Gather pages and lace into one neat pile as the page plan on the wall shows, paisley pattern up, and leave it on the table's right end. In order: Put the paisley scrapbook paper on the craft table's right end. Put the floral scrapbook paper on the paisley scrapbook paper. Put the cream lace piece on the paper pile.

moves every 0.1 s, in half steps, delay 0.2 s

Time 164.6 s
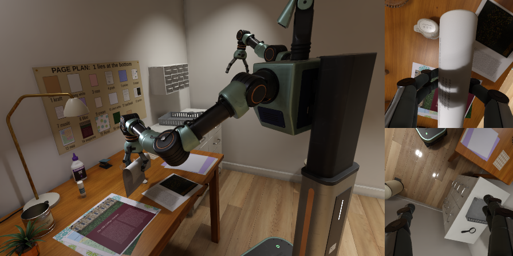C519 R578528628484599502401484494126t500425646i512574647m488574647e618501559 L429619472495600502597505475037t500533646i512478647m488479646e482567408

L558502595502506506500
L558502595501508504500
L556500594501508504500
L558500593501508504500
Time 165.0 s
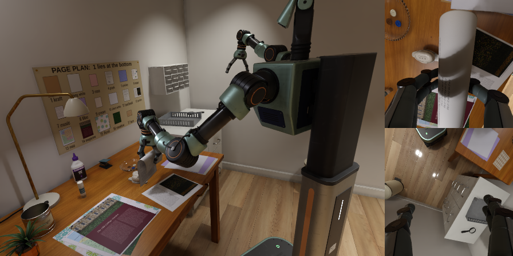C519 R578528628484599502401484494126t500425646i512574647m488574647e618501559 L440620492491600503595509471037t500533646i512478647m488479646e489580425

L559500594501508504500
L556500594501506504500
L556502594502506506500
L556502594502508506500
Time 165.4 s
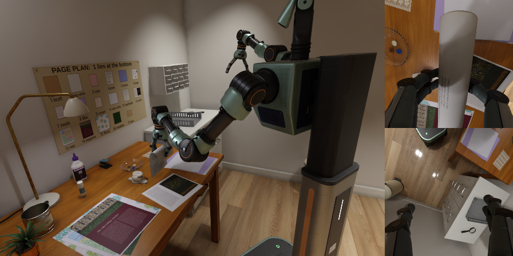C519 R578528628484599502401484494126t500425646i512574647m488574647e618501559 L451620512489599504593512465037t500533646i512478647m488479646e499588445

L556502594501508504500
L556500594503506503500
L559502594503506503500
L558504590501508504500
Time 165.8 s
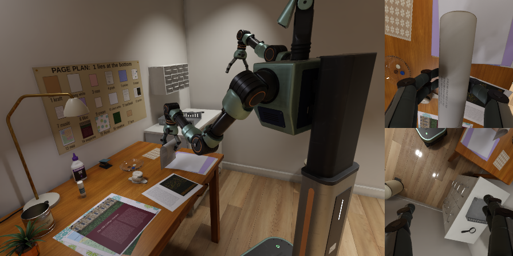C519 R578528628484599502401484494126t500425646i512574647m488574647e618501559 L463621532486599506591515461037t500533646i512478647m488479646e511589463

L563512583500508503500
L566536544499504496500
L570560508497502490500
L567574480494500487500
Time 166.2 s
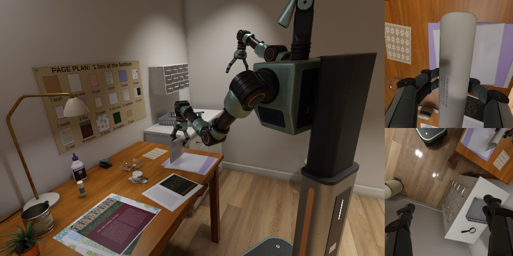C519 R578528628484599502401484494126t500425646i512574647m488574647e618501559 L475623550485599507588517456037t500533646i512478647m488479646e521584478

L556570473494500487500
L548564473494500487500
L536550480495500488500
L525536486497500490500
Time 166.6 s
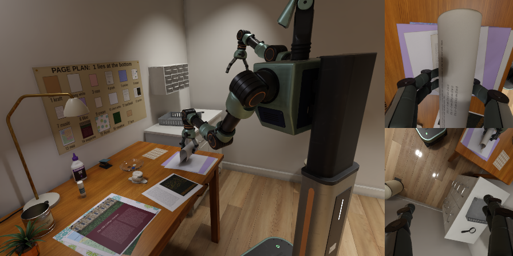C519 R578528628484599502401484494126t500425646i512574647m488574647e618501559 L488637547494600502589507456037t500533646i512478647m488479646e529588476

L513522491
L505510493500500497500
hold
L500498497
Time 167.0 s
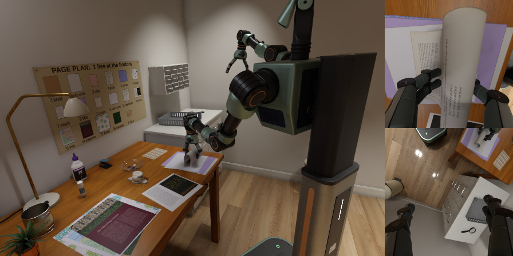C519 R578528628484599502401484494126t500425646i512574647m488574647e618501559 L492645545499600500590501456037t500533646i512478647m488479646e531590474

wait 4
L499498498
hold
hold
L500498497
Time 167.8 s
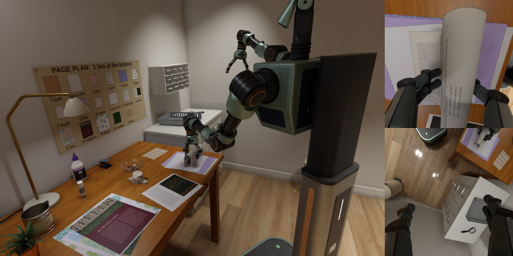C519 R578528628484599502401484494126t500425646i512574647m488574647e618501559 L492645545500600500590500456037t500533646i512478647m488479646e530590474

hold
Lt500503501i500496501m500496502
L500496497t500516502i500480503m500480504
L500494497t500527501i500462501m500461502
Lt500528499i500460498m500460498
L502488499t500521498
L502478499t500513498m500487497
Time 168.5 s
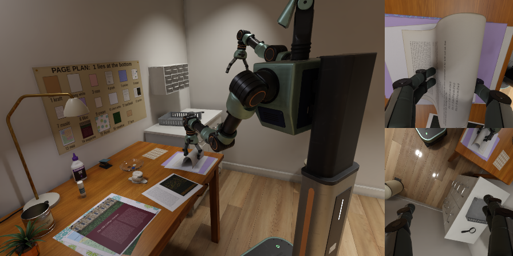C519 R578528628484599502401484494126t500425646i512574647m488574647e618501559 L492645544500600500590500456070t500547648i512460650m488460650e530590474

L497474487500502500500i500495499
L491476465
L482482436500504500500t500500499
L474484411500508500500t500499500
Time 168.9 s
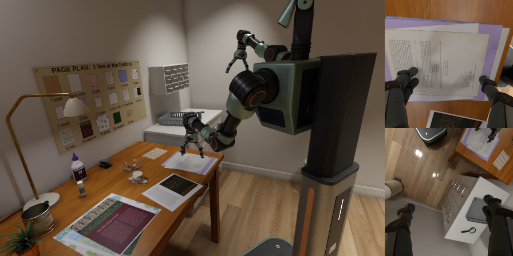C519 R578528628484599502401484494126t500425646i512574647m488574647e618501559 L492641544500600500589500455118t500569646i512433646m488433647e530590474

L472488396499510498500
L469494387499510498500
L469500387500510500500
L468504385500510500500
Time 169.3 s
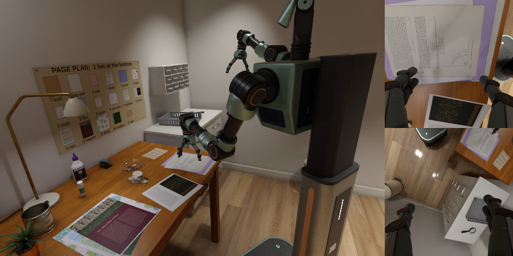C519 R578528628484599502401484494126t500425646i512574647m488574647e618501559 L487638528500600500587500451119t500568645i512432646m488433647e528597461

L468504388500510500500
L467504387499510498500
L468504388499508498500
L469508390500508500500
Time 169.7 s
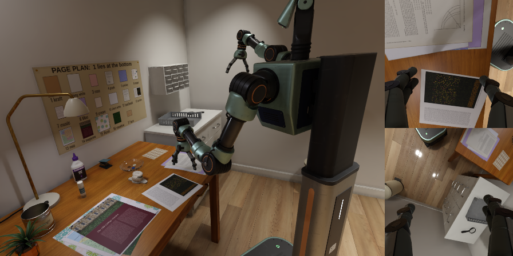C519 R578528628484599502401484494126t500425646i512574647m488574647e618501559 L481639505500600501583501445119t500568646i512432646m488433647e519601437

L474518399500508500500
L477536414500508500500
L483548441
L490552461
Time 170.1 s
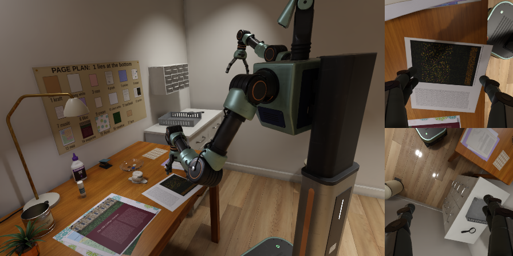C519 R578528628484599502401484494126t500425646i512574647m488574647e618501559 L474641482500600500580500440119t500568646i512432646m488433647e507592410

L497544479
L499532490
L500518494498502501500
hold
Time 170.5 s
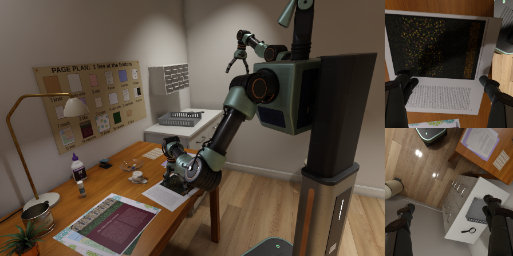C519 R578528628484599502401484494126t500425646i512574647m488574647e618501559 L472651473500600500579500438119t500568646i512432646m488433647e506589401

L502502499500500500500
hold
hold
L500502497t500492500i500509500m500508500
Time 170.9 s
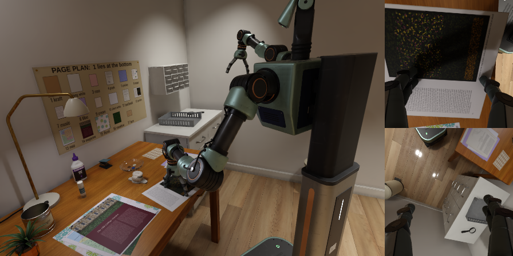C519 R579528628484599502401484494126t500425646i512574647m488574647e618501559 L472653473500600500578500438119t500568645i512432646m488433647e507590402

Lt500488500i500512500m500512500
Lt500488500i500513500m500513500
L503502497t500491500i500513500m500513500
Lt500493500i500513500m500513500
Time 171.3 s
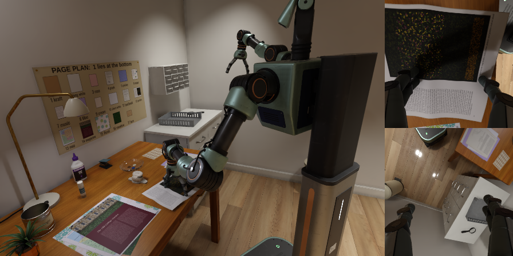C519 R578528628484599502401484494126t500425646i512574647m488574647e618501559 L471653473500600500578500438110t500564645i512438646m488437646e507590402

L502502496t500494501i500514501m500514501
Lt500493501i500514501m500514501
L503500497t500492500i500513500m500513500
L503498497t500491500i500512500m500512500
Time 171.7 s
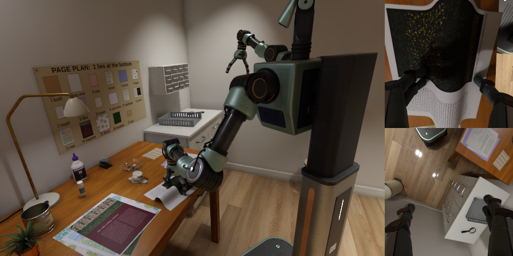C519 R578528628484599502401484494126t500425646i512574647m488574647e618501559 L471653473500600500578501438088t500556645i512451646m488451646e507589401

L503494497t500491500i500512500m500512500
L502488499t500491500i500505500m500505500
L503482500t500491500i500505500m500505500
L503474500t500488500i500504500m500504500
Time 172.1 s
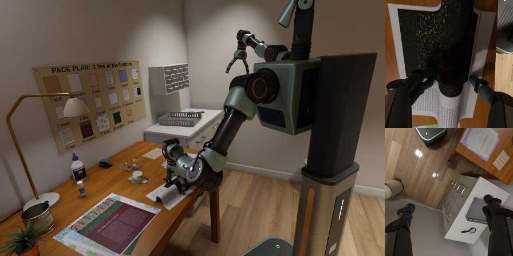C519 R578528628484599502401484494126t500425646i512574647m488574647e618501559 L472653473500600500578500438065t500547645i512465647m488465647e507589401

L502470499t500492500i500501500m500501500
L503456503t500497500i500504500m500504500
L505438509t500499499i500505499m500505499
L509420513t500499499
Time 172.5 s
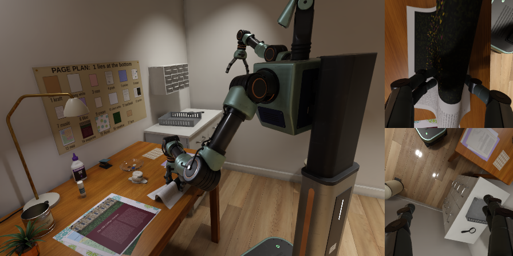C519 R578528628484599502401484494126t500425646i512574647m488574647e618501559 L472648473500600500578500438048t500535646i512469647m488469647e505587400

L510410515t500498500i500504500m500504500
L509416513
L506430510t500498500i500502500m500502500
L505452506t500498500i500503500m500503500
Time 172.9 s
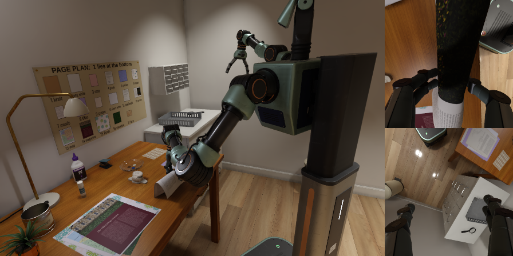C519 R578528628484599502401484494126t500425646i512574647m488574647e618501559 L473633475500600500578500438042t500534645i512474646m488474646e498582400

L504470502i500502500
L503484500
Li500501500
hold
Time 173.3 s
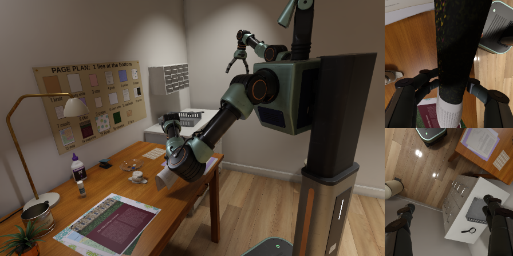C519 R578528628484599502401484494126t500425646i512574647m488574647e618501559 L474623477500600500578500438038t500532645i512477646m488477646e494578401

hold
hold
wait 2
L496498511
L488500526501498502500
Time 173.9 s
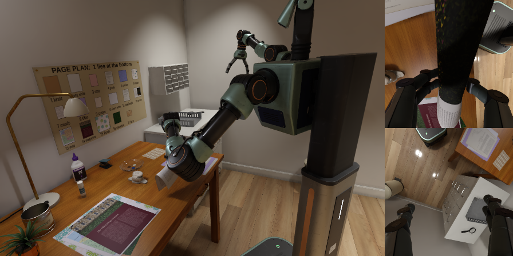C519 R578528628484599502401484494126t500425646i512574647m488574647e618501559 L474622477500600500578500438037t500531645i512477646m488477646e493578401

L464500547503494503500
L440502562501492504500
L432502581501492504500
L441502597501492504500
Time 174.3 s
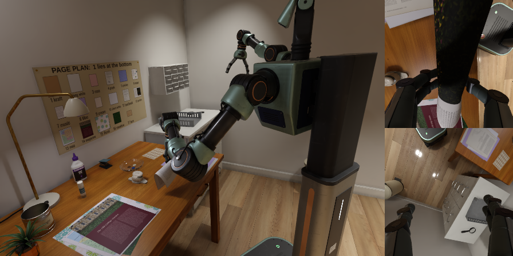C519 R578528628484599502401484494126t500425646i512574647m488574647e618501559 L470623483499600501579501439037t500531645i512477646m488477646e496583409

L470502612501492504500
L499502622502492506500
L528500626502492506500
L545500624502492506500
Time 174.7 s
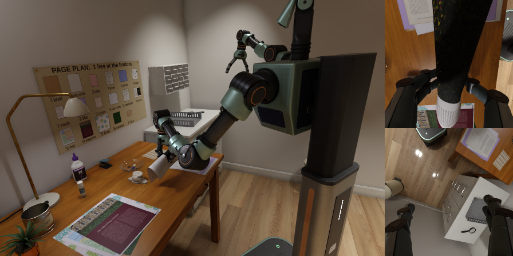C519 R578528628484599502401484494126t500425646i512574647m488574647e618501559 L458624502498600501583502444037t500531645i512477646m488477646e500590437

L548500624504492505500
L540502618504492505500
L525502613504492505500
L516506605503490503500
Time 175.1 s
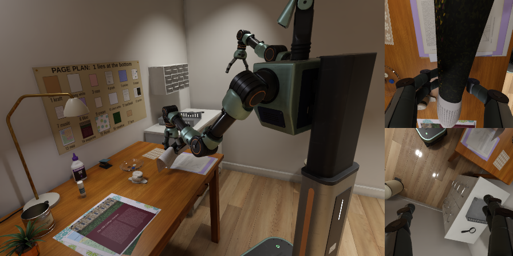C519 R578528628484599502401484494126t500425646i512574647m488574647e618501559 L465624528495600502586505449037t500531645i512477646m488477646e511589462

L520522588501492502500
L532540565500494497500
L544558523498496494500
L548562491498498491500
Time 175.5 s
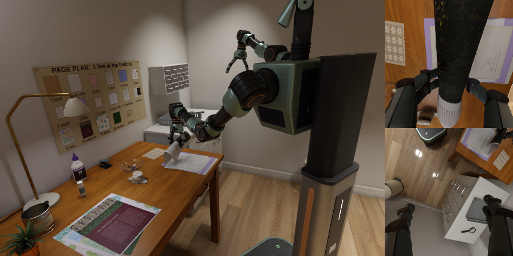C519 R578528628484599502401484494126t500425646i512574647m488574647e618501559 L470627550493600503589507454037t500531645i512477646m488477646e515578480

L546564474495500488500
L534548479495500488500
L525536484497500490500
L513522491498500494500
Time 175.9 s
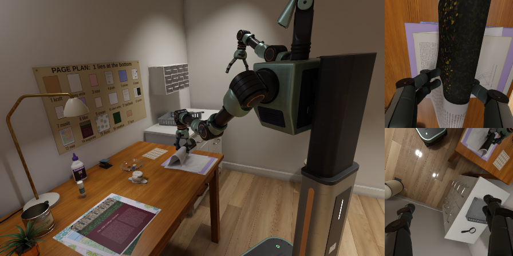C519 R578528628484599502401484494126t500425646i512574647m488574647e618501559 L479639552499600500590501455037t500531645i512477646m488477646e519579482

L508510494499500496500
L503500497
hold
hold
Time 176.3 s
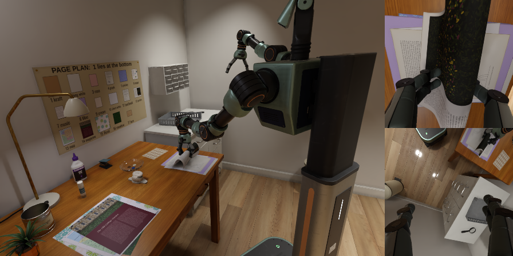C519 R578528628484599502401484494126t500425646i512574647m488574647e618501559 L483645550504600497589495456037t500531645i512477646m488477646e520580481

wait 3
L500496497
L500494497t500509503i500490503m500490503
Lt500528504i500470504m500469504
L503492497t500539501i500453501m500453501
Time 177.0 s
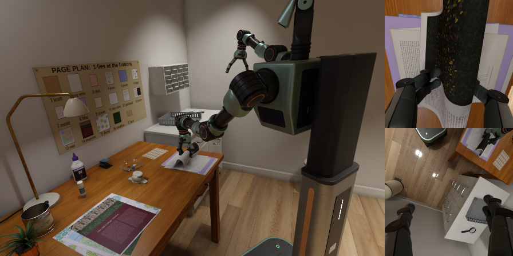C519 R578528628484599502401484494126t500425646i512574647m488574647e618501559 L483645549505600498589495456037t500532645i512477646m488477646e519580481

L503482497t500534497i500461498m500461498
L500474494i500476496m500477496
L489476475i500491497m500491497
L478482450
